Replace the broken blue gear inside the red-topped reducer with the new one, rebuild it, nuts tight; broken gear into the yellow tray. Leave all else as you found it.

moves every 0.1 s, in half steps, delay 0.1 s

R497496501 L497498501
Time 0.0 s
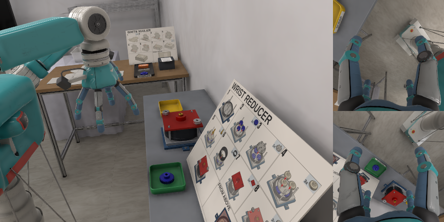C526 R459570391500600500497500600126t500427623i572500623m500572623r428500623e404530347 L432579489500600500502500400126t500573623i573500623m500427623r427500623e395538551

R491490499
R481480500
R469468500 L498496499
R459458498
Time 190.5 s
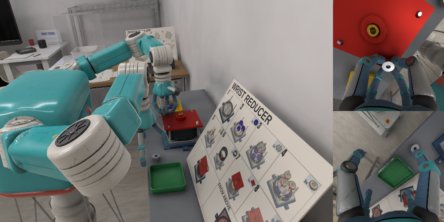C526 R478604401500600500600500508121t500433623i567500623m500567623r433500624e470557330 L492608469500600501470501405020t500517623i517500623m500483623r484500622e465556536

L498494499499612502500t500475483i467500475m500534474r533500475
L498494499500614500500t500476485i468500477m500532477r531500478
L498494499498614499500
L497494498500612500500t500473482i465500473m500535472r534500473
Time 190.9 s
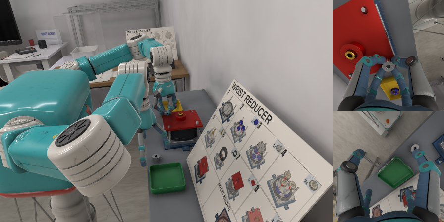C526 R478604401500600500600500508121t500433623i567500623m500567623r433500624e470557330 L492608469500600501409500459020t500517623i517500622m500483623r484500622e466559536

L497494498500612500500t500476485i468500478m500532477r531500478
L497494498500612500500t500474482i465500473m500535472r534500473
L497494498500612500500t500471479i462500468m500538467r537500468
L497494498500614500500t500469476i460500463m500541462r540500463e502510501
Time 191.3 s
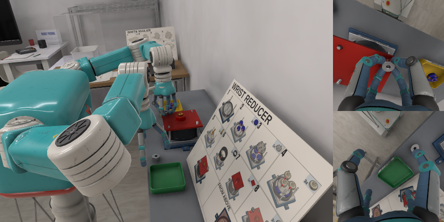C526 R478604401500600500600500508121t500433623i567500623m500567623r433500624e470557330 L492608469500600500408500540020t500517622i517500622m500483623r484500622e467563536

L497494498500606500500r540500464
L497494498500566500500
L497494498500524500500
hold
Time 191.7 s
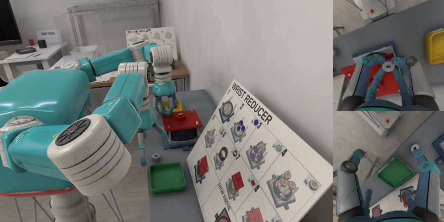C526 R478604401500600500600500508121t500433623i567500623m500567623r433500624e470557330 L492608469500600500448500586020t500516622i517500622m500483623r484500622e468565536

hold
Rt500505500i496500500m500496500r503500500 Lt500475483i467501475m500534474r533501475
Rt500513500i489500500m500489500r511500500 Lt500491496i487500494m500514494r513500494
Ri489500500m500489500 Lt500501500i501500500m500499500r499500500
R499498502t500508500i489500500m500489500r510500500 Lt500502500i502500500m500498500r498500500
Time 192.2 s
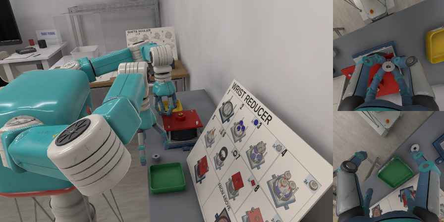C526 R478604401500600500600500508106t500441624i560500624m500561624r439500624e470557330 L492608469500600500448500586021t500517623i518500623m500483623r483500623e468565536

R502498513500494500500t500504500i489500500m500489500r510500500 Lt500503500i503500500m500497500r498500500
R504496524500486500500t500504500i489500500m500489500r511500500 L497492501t500503499i503500499m500497499r497500499
R508496533500480500500t500505500i489500500m500489500r511500500 L499472502t500510499i509500500m500490499r491500499
R511496540501478498500t500507500i489500500m500489500r511500500 L502452508500492500500t500508500m500491500r490500500
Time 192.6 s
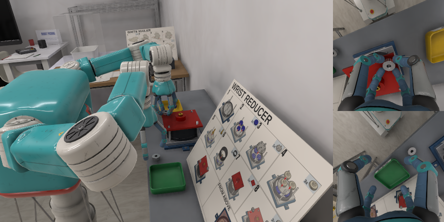C526 R479604405499600500599501517085t500449623i546500623m500547624r453500624e473558334 L492605469500600500448500586032t500523622i522500622m500478623r478500622e467564536

R513496548501474498500t500508500i488500500m500489500r511500500 L512448533500470500500r493500501
R513496555500470500500t500508500i488500500m500488500r512500500 L524458564500444500500
R512500552500472500500t500508500i489500500m500488500r512500500 L534480589500422500500
R511506544501476498500t500512500i494500500m500494500r506500500 L539498604500410500500
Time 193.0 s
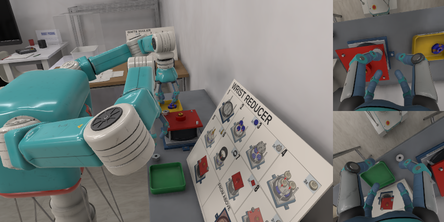C526 R482603415499600500594501535065t500457624i535500624m500535624r464500624e478559342 L496597478500600500426500567044t500529623i528500623m500471623r471500623e465560540

R510512534501480498500t500512500i496500500m500495500r505500500 L542508608502406501500i501500500e468498563
R508518529500484500500t500504499i493500498m500493498r507500498 L542510608502406501500
R502528515500490500500t500514495i477500491m500477491r524500491 L542510608501406498500
R500538504t500506499i493500498m500493498r507500498e503512502 L540512607501408498500
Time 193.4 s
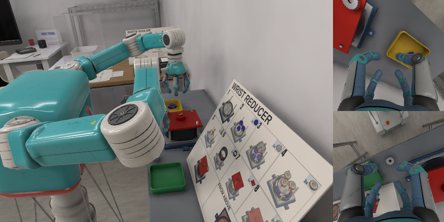C526 R484607422499600500588501547046t500468623i527500623m500527623r472500623e483561351 L505600501500600500400500503044t500529623i529500623m500471623r471500623e459560553

R497538501t500514496i486500494m500486494r515500494e502514497 L537510600500412500500
R498534499t500496502i512500504m500512504r488500504 L534508589500422500500
R497532498t500495502i512500504 L526504568501440498500
R498526499 L517502545501460498500
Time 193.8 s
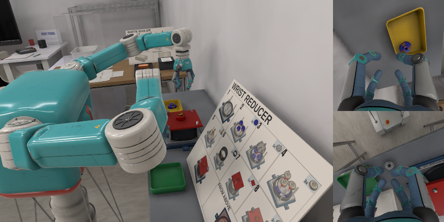C526 R484616422500600500588500548029t500476621i519500620m500519620r481500620e483565351 L513602522500600500417500444044t500529623i529500623m500471623r471500623e454561561

R497514501 L507500523501480498500
hold
hold
L497496498500500500500
hold
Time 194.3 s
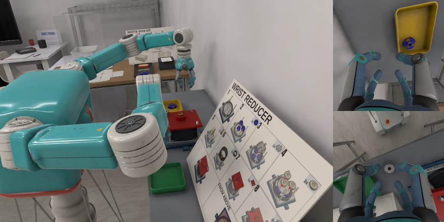C526 R484619422500600500588500548043t500471623i528500623m500528623r472500623e484567351 L515603526500600500426500433044t500529623i529500623m500471623r471500623e453562562

R498500499
R497514501
R495528504
R498534503
R497532501
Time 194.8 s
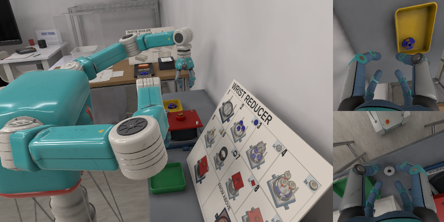C526 R484622423500600500588500548043t500471623i528500623m500528623r472500623e484569351 L515603526500600500426500433044t500529623i529500623m500471623r471500623e453562562

R497520501
hold
hold
R498496499
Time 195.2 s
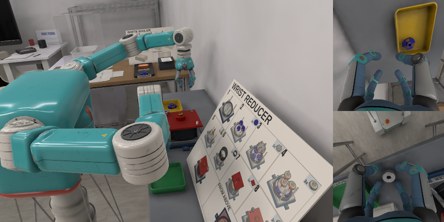C526 R484627423500600500588500548043t500471623i528500623m500528623r472500623e485572351 L515603526500600500426500433044t500529623i529500623m500471623r471500623e453562562

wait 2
Rt500508500i492500500m500492500r508500500
Rt500512500i488500500m500489500r512500500
Rt500512500i488500500m500488500r512500500
Rt500504499i495500498m500495498r505500498
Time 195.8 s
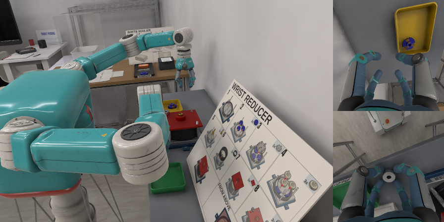C526 R484627423500600500588500548025t500481623i520500624m500520623r481500623e485572351 L515603526500600500426500433044t500529623i529500623m500471623r471500623e453562562

Rt500513493i481500490m500481490r519500490
Rt500523485i468500477m500468478r531500478
Rt500527481i463500470m500463471r536500471
Ri464500471m500464472r535500472
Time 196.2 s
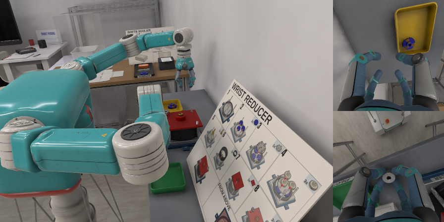C526 R484627423500600500588500548020t500484622i517500622m500517622r483500622e485572351 L515603526500600500426500433044t500529623i529500623m500471623r471500623e453562562

R500484500i465500473m500465473r534500473
R500462500t500525483
R509436508500496500500
R526416518500490500500
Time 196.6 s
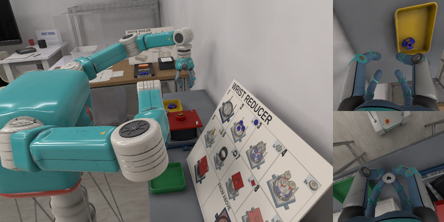C526 R484622423500600500588500548020t500484622i517500622m500517622r484500621e485570351 L515603526500600500426500433044t500529623i529500623m500471623r471500623e453562562

R548412529498484499500
R565422540498478499500
R576442549500474500500
R586466555501470498500t500526481i463500470m500463470r536500471
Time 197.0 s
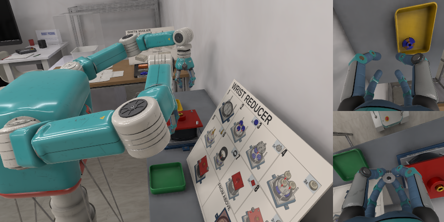C526 R498604432499600500579501562020t500484622i517500622m500517622r484500621e486562362 L515603526500600500426500433044t500529623i529500623m500471623r471500623e453561562

R590482556501470498500t500529478i461500465m500461465r538500466
R590490556501470498500
R575498546499474497500i461500466
R553508532499482497500
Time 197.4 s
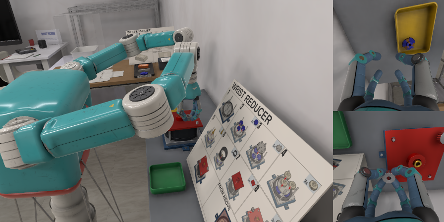C526 R515601443499600500565501576020t500484621i517500622m500517621r484500621e487562376 L515603526500600500426500433044t500529623i529500623m500471623r471500623e453562562

R529512518499490497500
R510506506501496498500
hold
hold
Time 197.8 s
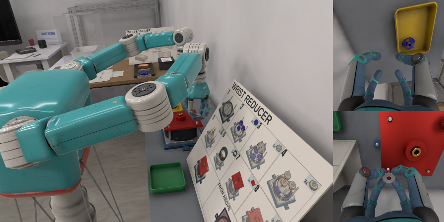C526 R521604446499600500560501580020t500484621i517500622m500517621r484500621e487563384 L515603526500600500426500433044t500529623i529500623m500471623r471500623e453561562

hold
R498504499
R499512497
R499518497
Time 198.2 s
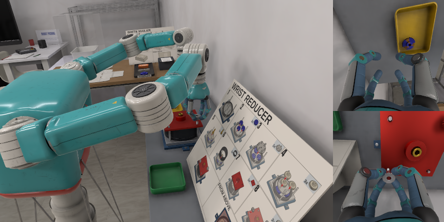C526 R521605446500600500560500580020t500484621i517500622m500517621r484500621e488564384 L515603526500600500426500433044t500529623i529500623m500471623r471500623e453561562

R498516499500508500500
R498508499500550500500
R498502499500594500500
R498502499500614500500e500490500
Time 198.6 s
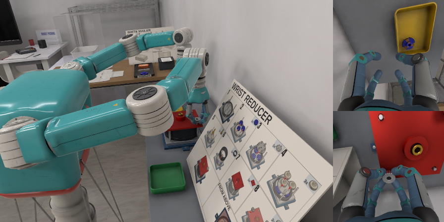C526 R521607446500600500578500563020t500484621i517500621m500517621r484500621e488565383 L515602526500600500426500433044t500529623i529500623m500471623r471500623e453561562

R498502499500620500500 L500498500
R498502499500622500500
R500502500500622500500
R498502499499620502500
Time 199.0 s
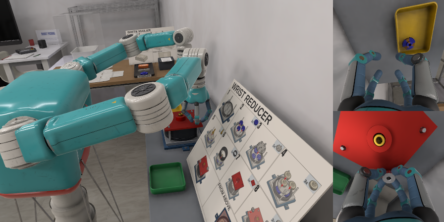C526 R520607446500600500598500480020t500484621i517500621m500517621r484500621e488563382 L515603526500600500426500433044t500529623i529500623m500471623r471500623e453562562

R498502499499620502500
R498502499500620500500
R498502499500622500500
R498502499499622502500
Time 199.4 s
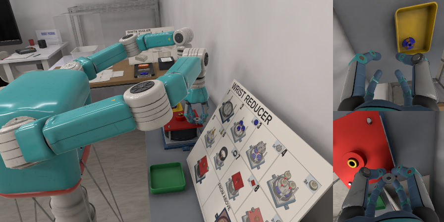C526 R520607446501600500546500411020t500484621i517500621m500517621r484500621e487562382 L515603526500600500426500433044t500529623i529500623m500471623r471500623e453562562

R498502499499620502500
R498502499500620500500
R498502499500622500500
R498502499499622502500e496488500
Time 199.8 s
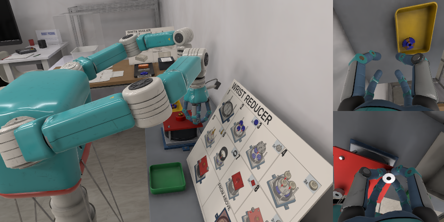C526 R521607446501600500450501413020t500484621i517500621m500517621r484500621e487560383 L515603526500600500426500433044t500529623i529500623m500471623r471500623e453562562

R498502499499620502500
R498502499500620500500r538500467
R498502499500620500500
R498502499502622501500
